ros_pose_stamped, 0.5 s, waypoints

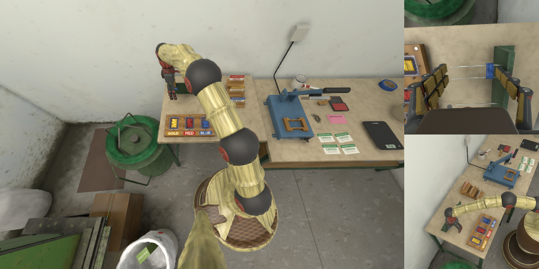R 728 311 899, 1 0 -100, 100 -8 1, 103. Base. Camera 42 189 1608, 43 -5 -90, -10 -99 0
pose: {position: {x: 0.7285, y: 0.3105, z: 0.8986}, orientation: {x: 0.736, y: 0.677, z: 0.002, w: 0.002}}
gripper: {position: 0.1034}
base: {forward: 0.0000, left: 0.0000, turn_left: 0.000}

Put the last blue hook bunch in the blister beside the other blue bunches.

pose: {position: {x: 0.7061, y: 0.3118, z: 0.8955}, orientation: {x: 0.736, y: 0.677, z: 0.003, w: -0.001}}
gripper: {position: 0.0623}
base: {forward: 0.0007, left: 0.0004, turn_left: 0.000}
